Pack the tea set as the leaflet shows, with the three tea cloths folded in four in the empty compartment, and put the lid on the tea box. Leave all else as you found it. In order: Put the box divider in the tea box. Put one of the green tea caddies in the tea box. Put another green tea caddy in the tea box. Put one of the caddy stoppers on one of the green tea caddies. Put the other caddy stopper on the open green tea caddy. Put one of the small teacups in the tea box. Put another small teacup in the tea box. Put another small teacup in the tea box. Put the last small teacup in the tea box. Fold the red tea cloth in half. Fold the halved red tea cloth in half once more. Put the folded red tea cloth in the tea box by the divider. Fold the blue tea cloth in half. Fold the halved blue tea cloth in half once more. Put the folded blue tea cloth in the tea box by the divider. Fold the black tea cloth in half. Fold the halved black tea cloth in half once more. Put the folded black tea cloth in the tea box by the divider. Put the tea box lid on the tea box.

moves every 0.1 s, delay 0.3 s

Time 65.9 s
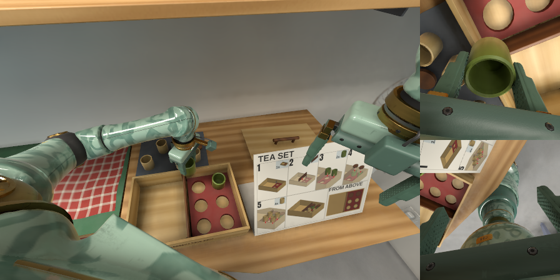C548 R560569286500600500580500439110e615502241 L486632330500600500451499413052e416585314 E525548

L506524496500503499500
L502523498
L500520499
L500516499
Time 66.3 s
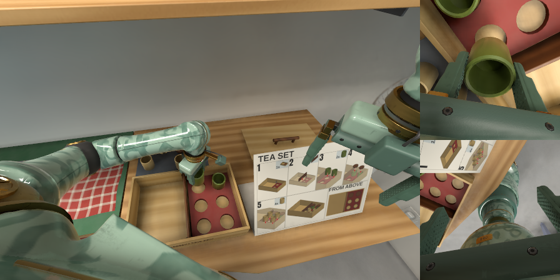C548 R560569286500600500580500439110e615502241 L491642327500600499445499417052e421592311 E525548

L499512499e502508493
L500507500
hold
L500500500
